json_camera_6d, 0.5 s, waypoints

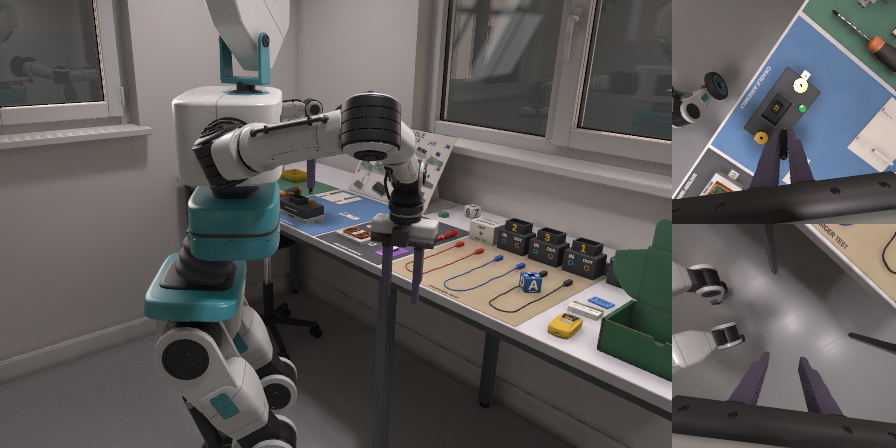R 137 147 1171, -1 95 33, 94 12 -32, 48. L -87 -139 1925, -2 95 32, 9 -32 94, 12. Base. Camera 614, 2 -95 -32
{"right": {"position": [0.137, 0.147, 1.171], "rotation": [0.348, -0.302, 0.888, 0.937, 0.125, -0.325], "gripper": 0.048}, "left": {"position": [-0.087, -0.139, 1.925], "rotation": [-0.996, -0.052, 0.077, 0.089, -0.321, 0.943], "gripper": 0.012}, "base": [0.000, 0.000, 0.000]}

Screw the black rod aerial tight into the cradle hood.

{"right": {"position": [0.137, 0.147, 1.171], "rotation": [0.348, -0.302, 0.887, 0.937, 0.124, -0.326], "gripper": 0.048}, "left": {"position": [-0.083, -0.128, 1.928], "rotation": [-0.996, -0.052, 0.077, 0.090, -0.321, 0.943], "gripper": 0.000}, "base": [0.000, 0.000, 0.000]}
